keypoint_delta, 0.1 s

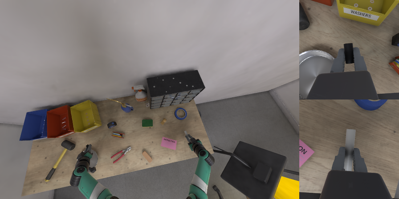R 304 844 12, -3 89 46, 91 -16 38, 14. L -440 796 -61, -36 80 47, 72 -8 69, 15. Base. Camera 1832, 0 93 36, 100 0 0

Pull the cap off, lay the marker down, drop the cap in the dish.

R520511475525504493497507485 L464520456482517456507512471
